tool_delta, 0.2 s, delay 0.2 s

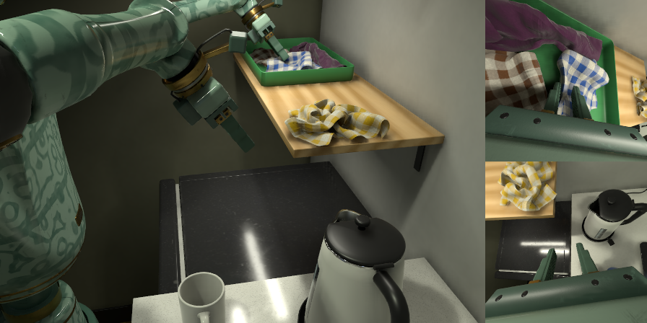R -8 282 590, 52 83 22, 38 1 -93, 39. L 113 302 1162, 61 74 -29, 0 -37 -93, 22. Base. Camera 679, -1 48 87, 100 1 0

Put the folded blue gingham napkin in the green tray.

R500499499 L508510445508502501503 B500500500
